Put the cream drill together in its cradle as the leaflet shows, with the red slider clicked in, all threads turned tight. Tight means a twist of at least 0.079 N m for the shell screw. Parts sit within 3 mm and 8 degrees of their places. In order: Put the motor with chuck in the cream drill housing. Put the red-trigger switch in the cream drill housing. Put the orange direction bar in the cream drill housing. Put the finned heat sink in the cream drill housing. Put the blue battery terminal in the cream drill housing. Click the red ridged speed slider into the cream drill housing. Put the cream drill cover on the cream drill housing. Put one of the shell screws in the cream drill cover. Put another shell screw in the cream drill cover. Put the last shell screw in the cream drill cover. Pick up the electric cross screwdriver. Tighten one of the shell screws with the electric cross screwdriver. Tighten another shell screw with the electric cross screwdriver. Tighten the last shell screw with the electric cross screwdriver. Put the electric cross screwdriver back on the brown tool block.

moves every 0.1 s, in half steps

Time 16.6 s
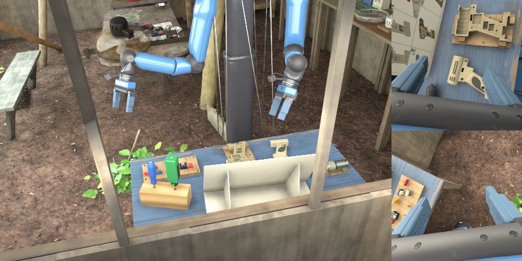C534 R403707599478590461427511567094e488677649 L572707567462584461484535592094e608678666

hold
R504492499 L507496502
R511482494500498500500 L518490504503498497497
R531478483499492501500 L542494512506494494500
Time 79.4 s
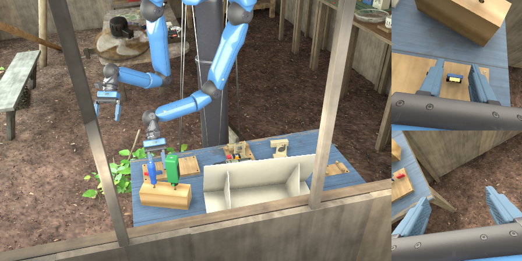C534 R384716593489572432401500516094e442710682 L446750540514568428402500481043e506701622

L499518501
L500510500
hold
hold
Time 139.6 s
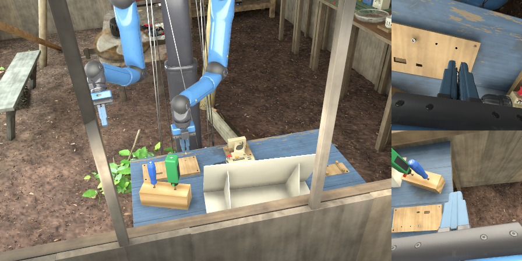C534 R401689539519572433404500473000e417682644 L477739560501600502597499523008e514680630

L595466494501504499500
L596470498499508501500
L599476498496512501500
L600482497494512500500
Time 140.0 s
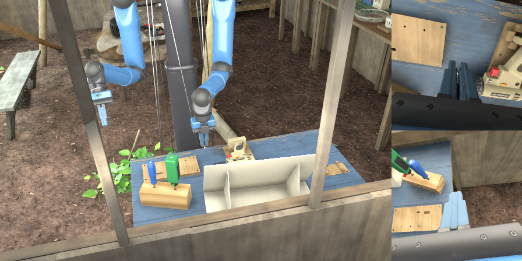C534 R401689538519572433404500473000e417682644 L498732560499600501598501517008e520681636

L600492494496508499500
L602500493497504497500
L602510493
L599518493500496497500
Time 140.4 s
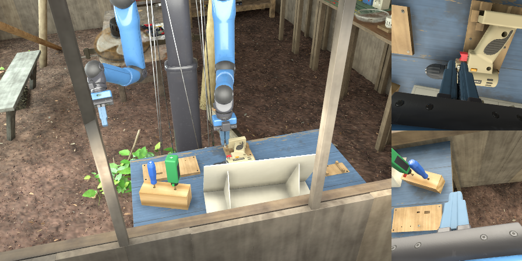C534 R401689539519572433404500473000e417682644 L520732558499600499599501514008e523682639

L592526497501492499500
L581530500501492499500
L554530501501494499500
L527526502501496499500
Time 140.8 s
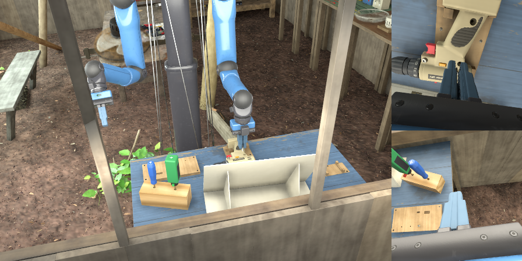C534 R401689539519572433404500473000e417682644 L537738558499600500598501519008e525682637

L510516502
hold
hold
hold
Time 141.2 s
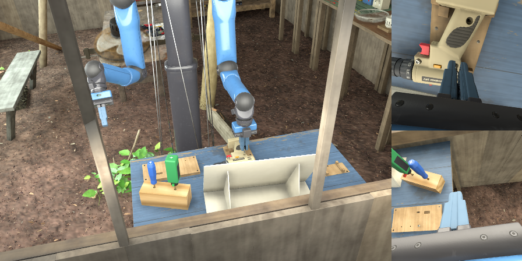C534 R401689539519572433404500473000e417682644 L538740558500600500598500520008e526682637

L500508500
L500516500
L500516500
L499514499
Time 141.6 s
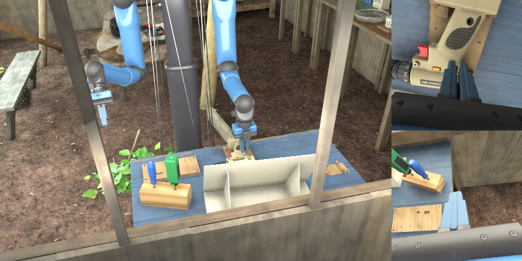C534 R401689539519572433404500473000e417682644 L538742558500600500598500520008e526682637

L499514499
L500514500
L501510501
L501506501
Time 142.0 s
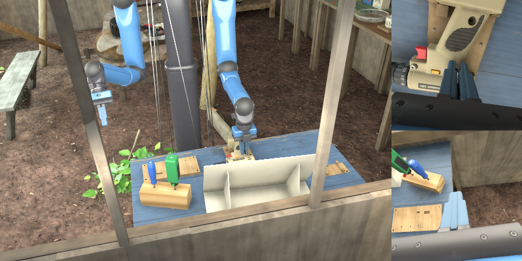C534 R401689539519572433404500473000e417682644 L538745558500600500598500520008e526681637

hold
hold
hold
L500500500500500500510
L500500500500500500508
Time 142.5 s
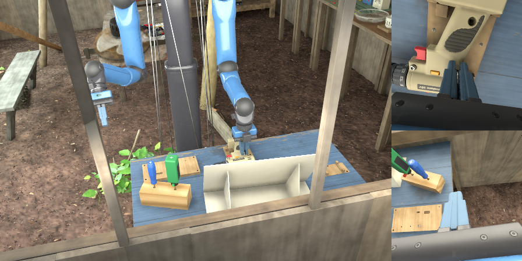C534 R401689539519572433404500473000e417682644 L538746558500600500598500520008e526681637

hold
hold
hold
hold
L500492500
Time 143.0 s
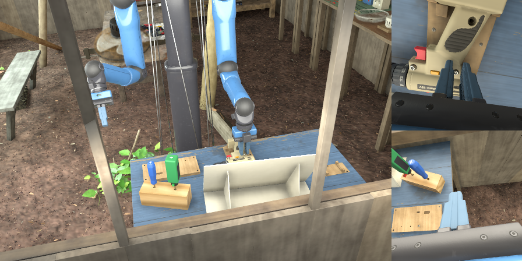C534 R401689539519572433404500473000e417682644 L538745558500600500598500520016e526681637

L500478500
L490462501
L476450501503500500500
L452456499506502500503
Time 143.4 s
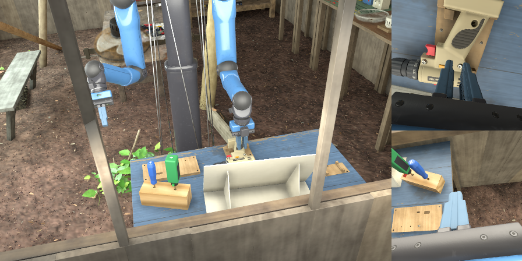C534 R401689539519572433404500473000e417682644 L534737558500600501598500520016e525682637

L419474498508504500500
L398490499508504500505
L393500499507502499500
L393504499504500499500
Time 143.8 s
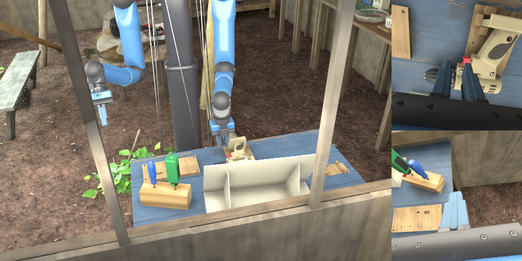C534 R401689538519572433404500473000e417682644 L512735558502600507598497517021e522681634

L391506500501500499500
L393506499501500499503
L393508499500500500500
L391508497497500500500
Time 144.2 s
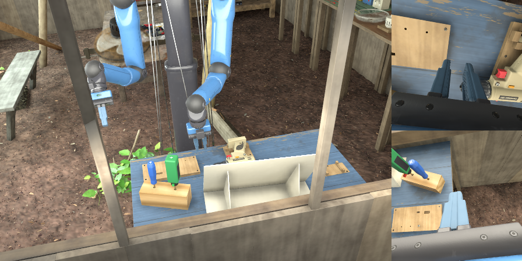C534 R401689539519572433404500473000e417682644 L489737558503600507598495517024e517680629

L390508499496498501500
L391510500494498503500
L391512500493498504500
L395518501493498504500
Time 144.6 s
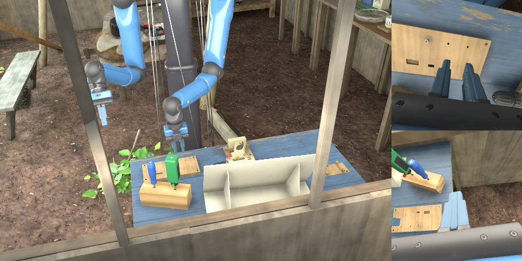C534 R401689538519572433404500473000e417682644 L468739558503600503598497519024e508677624

L404526502494498506500
L425530500494498506500
L456530501
L483524500
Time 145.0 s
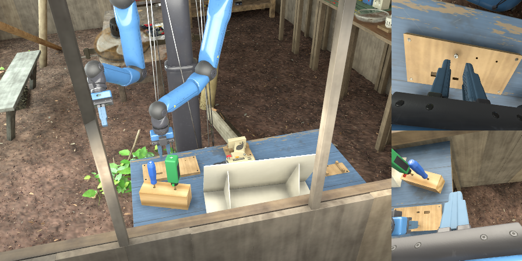C534 R401689538519572433404500473000e417682644 L451745558501600500598499520024e501675620

L496510499
hold
hold
hold
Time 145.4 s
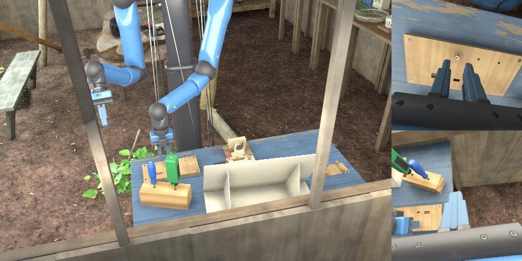C534 R401689539519572433404500473000e417682644 L451746558500600500598500520024e500674620

L500514500
L501528501
L501534501
L500534500
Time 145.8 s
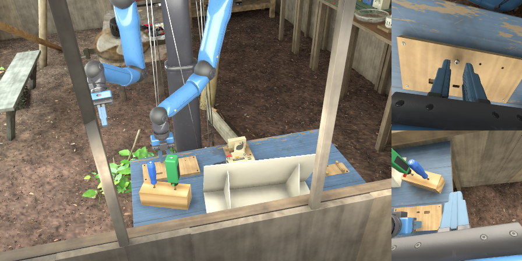C534 R401689539519572433404500473000e417682644 L451751558500600500598500520024e500674619

L500524500
L500514500
hold
hold
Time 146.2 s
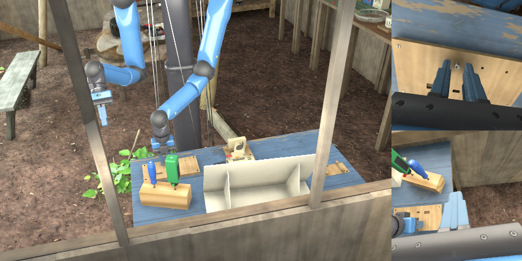C534 R401689539519572433404500473000e417682644 L451755558500600500598500520024e499673618

L500498500500498500476
hold
hold
hold
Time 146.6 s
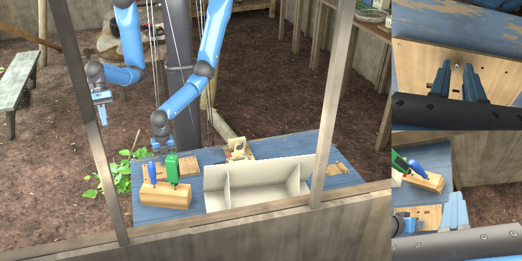C534 R401689539519572433404500473000e417682644 L451755558500600500598500521020e499673618

hold
hold
hold
hold
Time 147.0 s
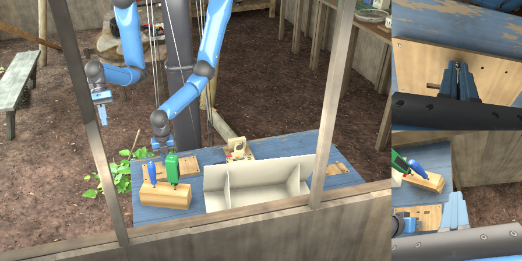C534 R401689539519572433404500473000e417682644 L451755558500600500598500521008e499673618

hold
hold
L500486500
L503470500
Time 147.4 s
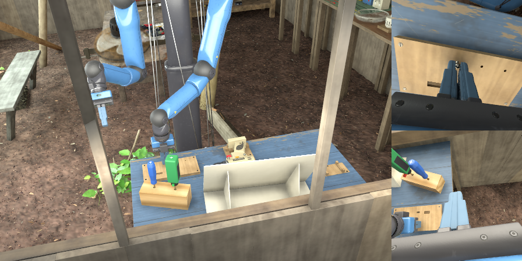C534 R401689538519572433404500473000e417682644 L451753558500600500598500520008e499673618

L516454502501502499500
L534444503503502497500
L564444508506502497500
L590450512507502496500
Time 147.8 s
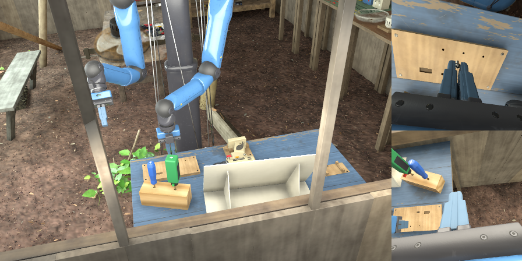C534 R401689539519572433404500473000e417682644 L461741559501600502598498519008e505676623

L602460518506504497500
L606468523504506499500
L607474527501506499500
L604478530500506500500
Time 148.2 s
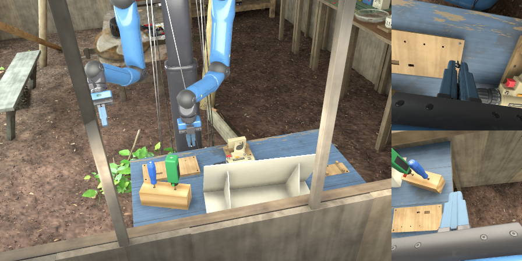C534 R401689538519572433404500473000e417682644 L484734564501600504599498515008e516680633

L604482530497506500500
L606486528496506501500
L609490525496504501500
L609496523494500500500
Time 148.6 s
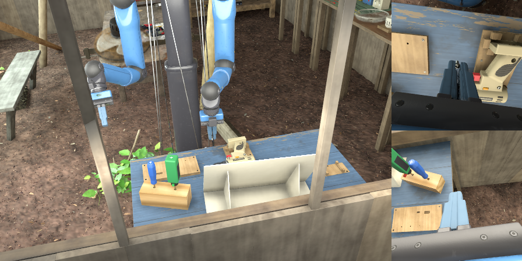C534 R401689539519572433404500473000e417682644 L507731570499600501599501512008e523682646

L610504521496496499500
L609512520497494497500
L603522517500492497500
L590532515501490499500
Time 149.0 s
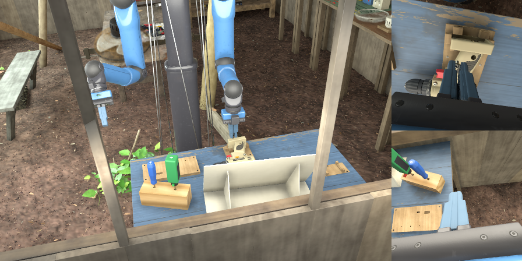C534 R401689539519572433404500473000e417682644 L527734574499600499599501516008e524682654

L561536511501492499500
L532532505500494497500
L513518502
hold
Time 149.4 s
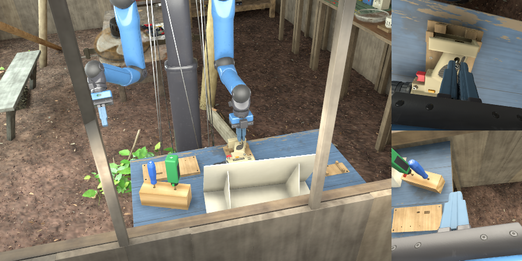C534 R401689538519572433404500473000e417682644 L536740575500600500598500520008e523682654

hold
L500508500
L500514500
L501516499501502501500
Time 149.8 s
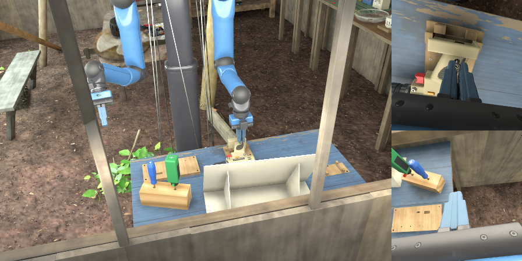C534 R401689539519572433404500473000e417682644 L536741575500600500598500520008e523682654

L500516500
L500514500500500500500
L500512500
L500508500
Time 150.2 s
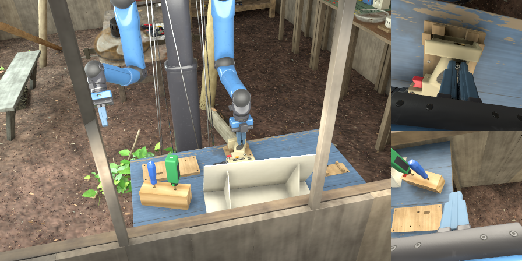C534 R401689538519572433404500473000e417682644 L536745575500600501598500520008e523682654

L500506500
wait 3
L500500500500500500510
L500500500500500500508
hold
hold
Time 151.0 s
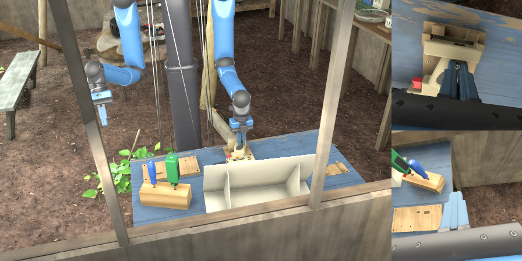C534 R401689539519572433404500473000e417682644 L536745575500600501598500520008e523682654

hold
hold
R506496500500498500500 L500492500
R516488499500496500500 L500478500
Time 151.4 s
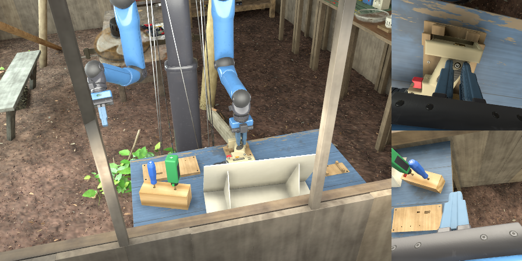C534 R401689539519572433404500473000e417682644 L536745575500600501598500520016e523682654

R537492500499490499500 L503462492499498499500
R565506504500482497500 L510448479497498500500
R586524508500476497500 L519438456493496498503
R593542515499476496500 L528436431490494498500
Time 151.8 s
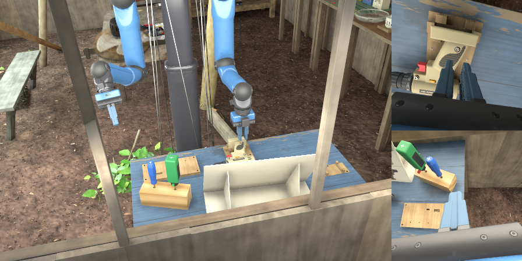C534 R412689539526571435407501463000e417682647 L538736572500600499598500521016e524682650

R590554521500476494500 L532438416489494497512
R586558525500476494500 L532438413487494496500
R582562526499478493500 L525436411487494496508
R579566526499478493500 L517434411487498498500
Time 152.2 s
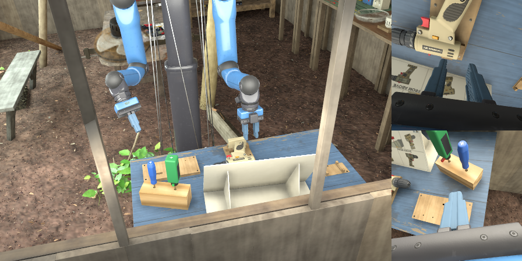C534 R434703544542570442416505446000e418681656 L545720551503599488597500526036e527681634

R579566524497476494500 L504434412490502498511
R582566521497476497500 L487438412492504497500
R583562517497476497500 L463444416493508498510
R587558515499476496500 L440456424494512500500
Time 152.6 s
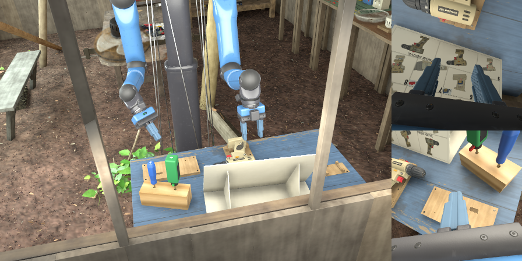C534 R452717549553568449427506432000e415681658 L542707532504598482597500523057e529676617

R590552512497474497500 L422468434497516500510
R593546512496474496500 L407478448500518500500
R596542513496474496500 L399488462503518500507
R597538514496474499500 L394496472503520500500
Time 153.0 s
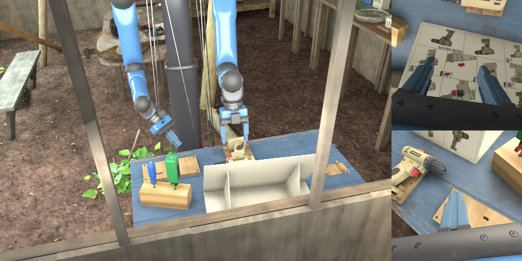C534 R470727551562566457440506420000e413682652 L525702521502598481599500512073e523671606

R599532518496474499500 L394500477503520500500
R600526522497474497500 L393502482503520500500
R600524525497474497500 L391504483503518500500
R600522528496474499500 L391502483501518501500
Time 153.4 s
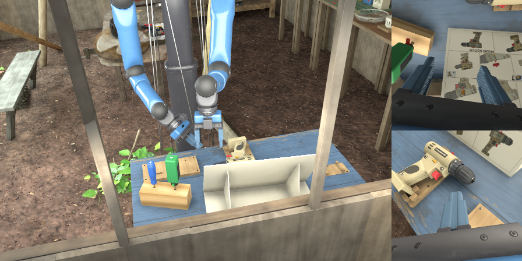C534 R494734556571564470459504409000e416682643 L499702515500599484600499495074e514667600

R600518531496474499500 L393498482499518501500
R599516535497474497500 L394492477497516500500
R593516538497476497500 L401486465496514501500
R587514541497478497500 L413478451493510504500
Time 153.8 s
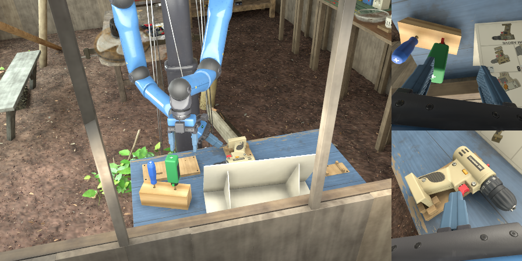C534 R516738564576562482476501403000e422682635 L475701510498598483599499483074e503660593

R567516535499484499500 L436482451493506504500
R544516522499490499500 L465496464493502504500
R522510512499494499500 L488504479494500503500
R508504506 L497502491
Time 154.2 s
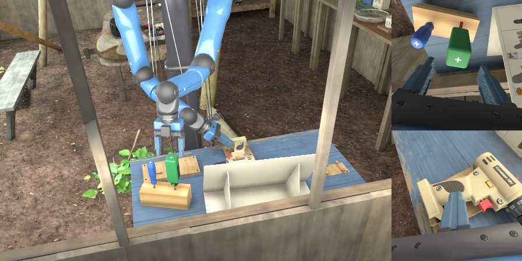C534 R526742569578561488485500401000e427681631 L466700501496598479598500481074e499654587

hold
hold
hold
L503512500
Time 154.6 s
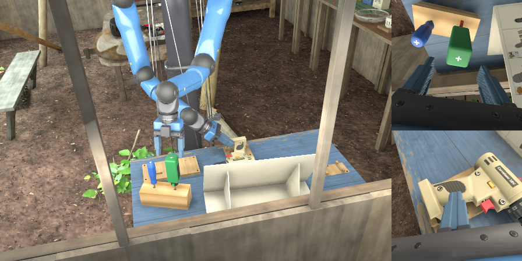C534 R526742570578561489485500401000e427681631 L466700501495597478598500481074e499654587

L503526500
L503542503
L500550503
L500556503
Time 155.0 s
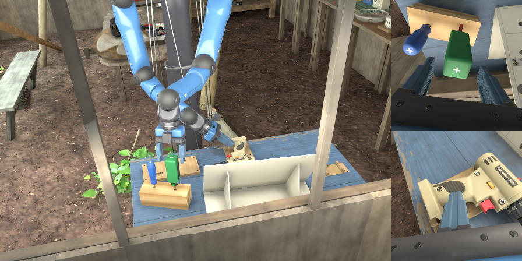C534 R526742570578561489485500401000e427681631 L466708502495597478598500481074e499655588

L500554500
L500550500
L500540500
L500526500
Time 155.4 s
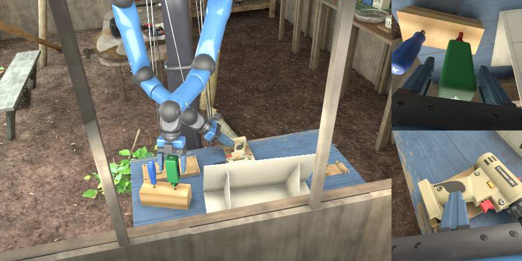C534 R526742570578561489485500401000e427681631 L466719502496598478598500481074e499654588

L500512500
hold
hold
L500500500500500500460
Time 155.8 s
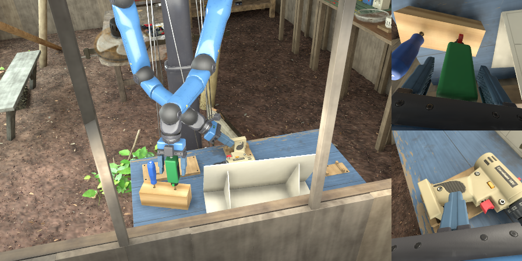C534 R526742570578561489485500401000e427681631 L466721502495597478598500481074e499654588

L500500500500500500460
L500498500500500500460
hold
L501500501500500500460
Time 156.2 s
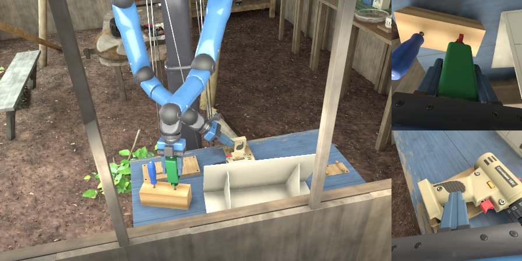C534 R526742570578561489485500401000e427681631 L466721501495597478598500481046e499654588

L501500501500500500460
L500500500500500500490
L500500500500500500490
L500500500500500500490
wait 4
R501506499 L500486500
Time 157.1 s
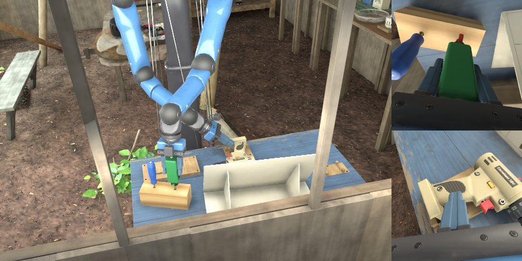C534 R526742570578561489485500401000e427681631 L466721501495597478598500481046e499654588

R506512497501500501500 L500468500
R507514496 L500446500
R507514499 L500432503
R506512500 L500428503
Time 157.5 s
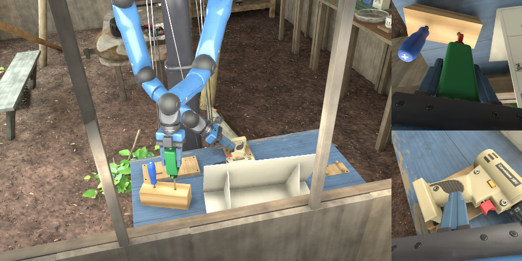C534 R528745569578561489485501401000e430680629 L466709502495597478598500481046e499655589

R506508500 L504432507501500499500
R506506500 L531446529507498496500
R506506500 L560462550513496496500
R506504500 L583474559511496497500
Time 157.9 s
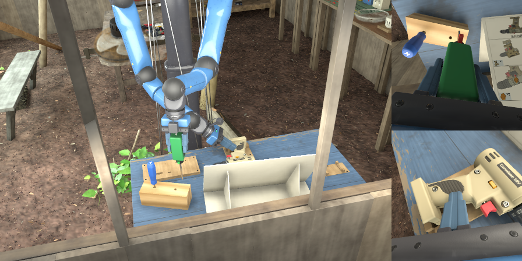C534 R529746568578561489485501401000e431680627 L475698509498599483598499482046e502658591

R506506500 L595476555507496499500
L600476545499494501500
R506506500 L601476535491494503500
L604474530486494503500
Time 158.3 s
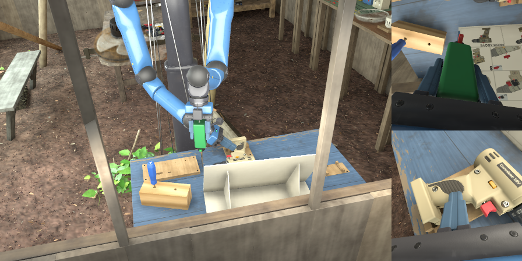C534 R529746568578561489485501401000e431680627 L493694518497598481599500486046e512667600

L606470525479492504500
L604468527475492503500
L603468531473492501500
L597472539473492498500
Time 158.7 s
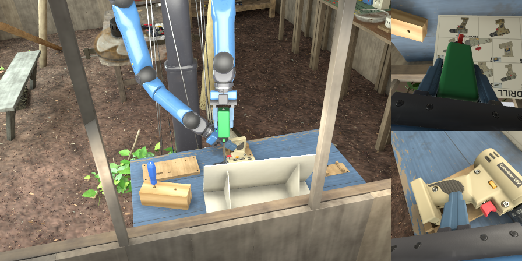C534 R529746568578561489485501401000e431680627 L518686525497592461600500492046e522675613

L593478552477492497500
L583490568484494496500
L568504581493496496500
L550520591504496496500
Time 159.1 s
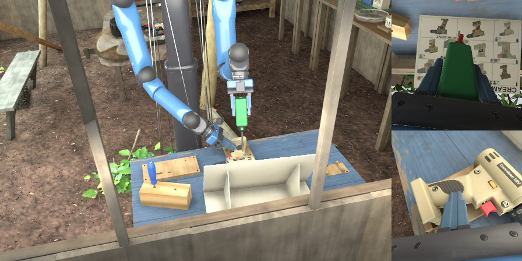C534 R529746568578561489485501401000e431680627 L534685541501588453600497496046e526680631

L534534598513498499500
L519544602520500500500
L506550603525502500500
L499554599528502503500
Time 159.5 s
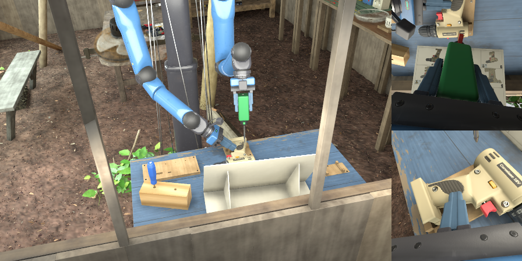C534 R529746568578561489485501401000e431680627 L537695563501594466600497495046e524682647

L495554586527502505500
L495544561520502503500
L497532534513502502500
L498518513
